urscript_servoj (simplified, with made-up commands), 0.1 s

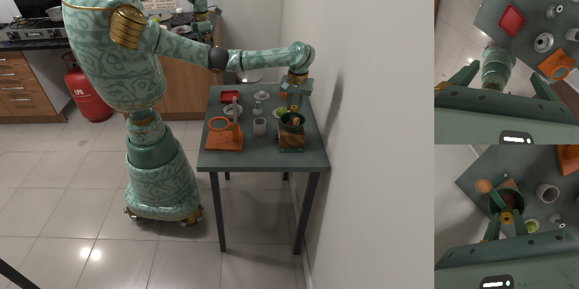R joints 63 2 47 57 98 126 51, 561 -445 932, 1 0 -100, -71 70 -1, 27. L joints 96 8 -89 108 127 -111 135, 347 -33 1057, 0 0 -100, 0 -100 0, 110. Torso joints 376. Base. Camera 44 -1177 1546, 20 72 -67, 94 -33 -8
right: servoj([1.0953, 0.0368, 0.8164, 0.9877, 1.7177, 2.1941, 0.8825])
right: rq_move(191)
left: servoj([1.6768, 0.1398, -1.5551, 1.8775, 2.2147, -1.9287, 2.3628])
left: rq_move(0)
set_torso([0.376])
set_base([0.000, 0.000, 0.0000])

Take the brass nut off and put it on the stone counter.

right: servoj([1.0731, 0.0511, 0.7653, 0.9925, 1.7547, 2.2078, 0.4080])
right: rq_move(254)
left: servoj([1.6740, 0.1391, -1.5565, 1.8776, 2.2115, -1.9279, 2.3631])
set_torso([0.377])
set_base([0.000, 0.000, 0.0002])
